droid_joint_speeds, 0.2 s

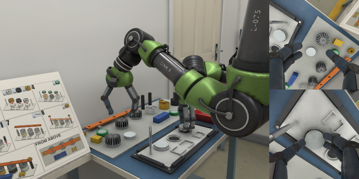R joints -47 -4 109 -41 -100 -100, 386 -14 32, 0 0 -100, -74 67 0, 37, tips 0 -27 145, 12 27 147, -12 27 146. L joints -7 0 121 -21 -85 -151, 506 206 128, 0 1 -100, 89 45 1, 53, tips 0 36 145, 12 -34 147, -12 -34 147. Torso joints 650. Base. Camera 2 701 375, 64 -73 -24, -75 -66 -4

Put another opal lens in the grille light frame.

[0.01, 0.00, -0.04, 0.00, 0.03, 0.02, 0.83, 0.000, 0.000, 0.000, 0.000, 0.000, 0.000, 0.000, 0.000, 0.000, 0.00, 0.00, 0.00, 0.00, 0.00, 0.00, 0.58, 0.000, 0.000, 0.000, 0.000, 0.000, 0.000, 0.000, 0.000, 0.000, 0.000, 0.000, 0.000, 0.00]
